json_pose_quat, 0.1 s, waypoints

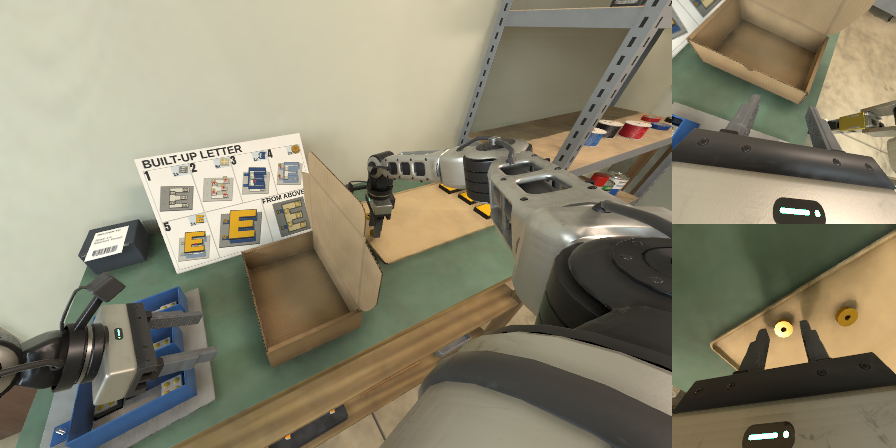R 484 -515 33, 0 0 -100, 85 -53 0, 44. L 394 -10 138, 0 -77 -64, -100 0 0, 64. Base. Head -39 39. Camera 106 -54 524, 60 -49 -63, -63 -77 0
{"right": {"position": [0.484, -0.515, 0.033], "rotation": [0.001, 0.875, 0.483, 0.000], "gripper": 0.044}, "left": {"position": [0.394, -0.010, 0.138], "rotation": [0.299, 0.639, -0.642, 0.300], "gripper": 0.064}, "base": [0.000, 0.000, 0.000], "head": [-0.684, 0.683]}

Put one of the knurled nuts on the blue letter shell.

{"right": {"position": [0.484, -0.514, 0.025], "rotation": [0.001, 0.875, 0.484, 0.000]}, "base": [0.000, 0.000, -0.001]}
